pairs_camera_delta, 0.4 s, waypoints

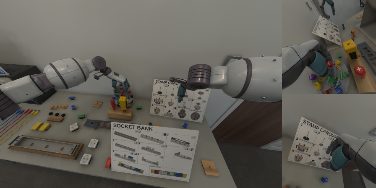R 259 21 616, -1 74 67, 40 -61 69, 33, tips 21 31 153, 34 84 155, 9 85 155. L -153 -26 742, 2 73 68, -99 10 -8, 34, tips 21 -31 153, 33 -85 155, 9 -85 155. Base. Head 0 42. Camera 1460, 0 -74 -67

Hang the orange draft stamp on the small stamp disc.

R: position x=-36 y=+45 z=+1 rotation rx=-0.6 ry=+13.0 rz=+10.9 grip=-1 thumb thumb_x=+0 thumb_y=+0 thumb_z=+0 index index_x=+0 index_y=+0 index_z=+0 middle middle_x=+0 middle_y=+0 middle_z=+0 | L: position x=-25 y=-25 z=-34 rotation rx=-0.4 ry=-4.7 rz=-4.1 grip=+2 thumb thumb_x=+0 thumb_y=+1 thumb_z=+0 index index_x=+0 index_y=-1 index_z=+0 middle middle_x=+0 middle_y=-1 middle_z=+0 | base forward=+0 left=+0 turn_left=+0.0
